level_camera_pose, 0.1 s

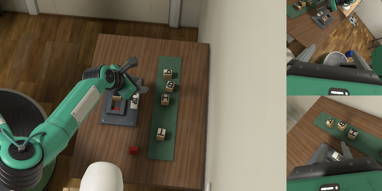R -5 1273 864, 56 72 40, 58 0 -82, 40. L -195 1099 1161, 1 63 -77, -87 -38 -32, 110. Base. Camera 1340, 0 84 54, 100 -1 0
R499818466556572540558500418040 L451775540501563423413462468110 B500500500

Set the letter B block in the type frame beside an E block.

R503818467562572530543500410040
